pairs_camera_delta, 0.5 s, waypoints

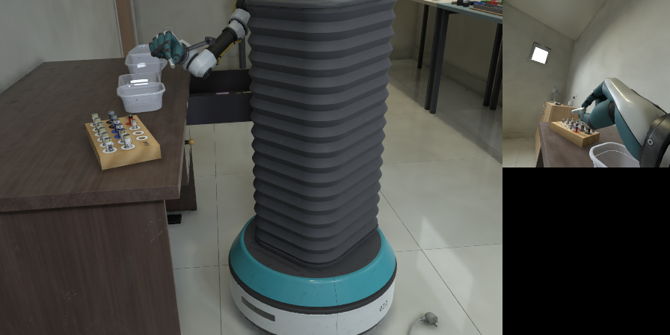R -216 -289 1263, 11 69 -72, -38 -64 -67, 0, tips 15 36 124, 16 56 125, 7 45 63, -10 43 56, -22 42 51. Base. Camera 1141, -3 -91 -42

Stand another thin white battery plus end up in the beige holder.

position x=+0 y=+45 z=-120 rotation rx=+15.3 ry=-31.7 rz=+25.5 thumb thumb_x=+2 thumb_y=+10 thumb_z=-3 index index_x=+2 index_y=-10 index_z=-4 middle middle_x=+0 middle_y=+0 middle_z=+0 ring ring_x=+0 ring_y=+0 ring_z=+0 little little_x=+0 little_y=+0 little_z=+0 | base forward=+0 left=+0 turn_left=+0.0
